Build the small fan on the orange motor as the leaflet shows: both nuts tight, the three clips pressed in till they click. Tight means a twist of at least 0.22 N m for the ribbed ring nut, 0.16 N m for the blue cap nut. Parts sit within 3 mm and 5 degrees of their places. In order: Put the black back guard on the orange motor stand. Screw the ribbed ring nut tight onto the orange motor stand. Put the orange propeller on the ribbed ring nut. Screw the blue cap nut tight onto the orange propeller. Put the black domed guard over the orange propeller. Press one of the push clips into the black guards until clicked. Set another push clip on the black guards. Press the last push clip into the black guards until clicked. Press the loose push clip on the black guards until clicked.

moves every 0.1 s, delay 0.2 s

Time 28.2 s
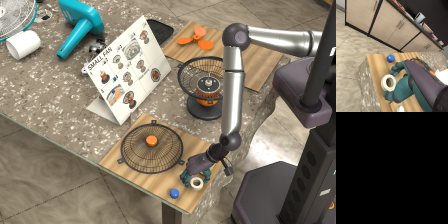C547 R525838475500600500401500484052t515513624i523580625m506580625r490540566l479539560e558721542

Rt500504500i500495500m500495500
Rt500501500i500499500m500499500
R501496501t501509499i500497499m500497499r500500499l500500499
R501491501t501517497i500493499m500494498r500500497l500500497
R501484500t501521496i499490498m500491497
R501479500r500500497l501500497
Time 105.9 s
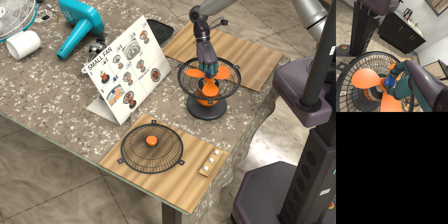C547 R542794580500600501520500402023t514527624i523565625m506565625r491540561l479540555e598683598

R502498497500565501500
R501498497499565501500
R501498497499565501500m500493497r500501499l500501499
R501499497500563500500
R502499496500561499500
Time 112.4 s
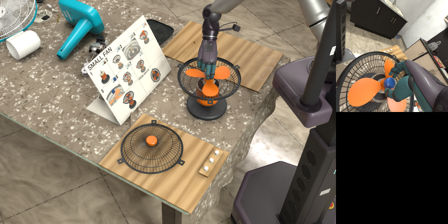C547 R543794580499600500497500400038t515520624i523573625m506573625r490540566l478539559e601680597

R499499500501437499500
R499499500501437499500
R499499500501442499500
R499499500501451500500
R499499499500465500500
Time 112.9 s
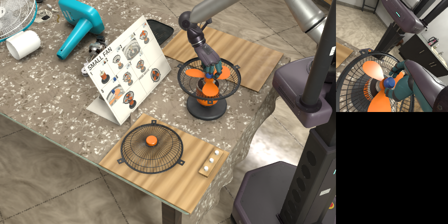C547 R543794580499600500581500442038t515521624i523573625m506573625r490540566l478539559e587688591

R500499499500481500500
R500499499
hold
hold
R501499499501501500500t500504500i500495500m500496500
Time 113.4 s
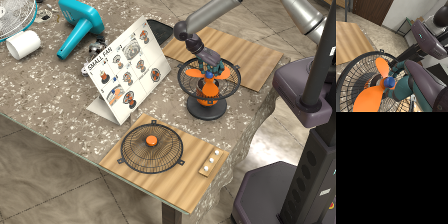C547 R542794580500600499599500488038t515521624i523573625m506573625r490540566l478539559e583688586

hold
R501499499500503500500t500504500i500495500m500495500
R501499499500506500500t500504500i500495500m500496500
R502500500500513500500i500495500m500496500
R502500500500523500500t500499500i501500500m500495500
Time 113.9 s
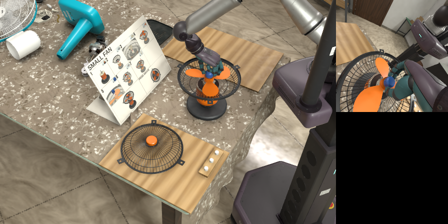C547 R542794580500600500599500487030t516524624i523568625m506569625r490540566l478539559e583688586

R502500499500538500500t500505499i500498499m500498499r500500499
R502500499500551500500t501514497i499494498m500495498r500500497l501500498
R502499499500559501500t502522493i498490497m499491496
R502498499499562501500t503522493i498490497r500500497l501500497
R502498498499563501500t503522493i499489497m499489496r500500497
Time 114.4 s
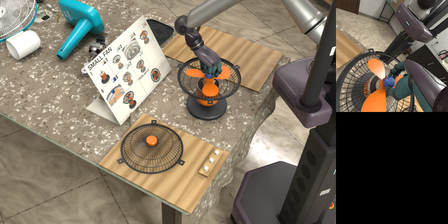C547 R542794580500600501584500446025t515526624i524566625m507566625r490540565l479539559e586689591

R502498498499563500500i499489497l500500498
R502498498500563500500r500500497l500500498
R502498498500563501500l500500498
R501498497500563501500r500500497l500501498e534473499
R501498497500563501500
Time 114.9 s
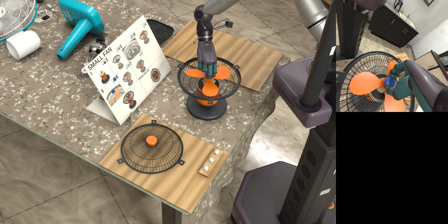C547 R542794580501600500503500400023t515527624i524564625m506565625r491540561l479540555e601682598

R500498497500563501500m500491497r499501498l500501498
R500498498500563501500
R501498498500562501500
R502499498501561500500i498492498r500501499l500501499
R502498498501560500500e518520528
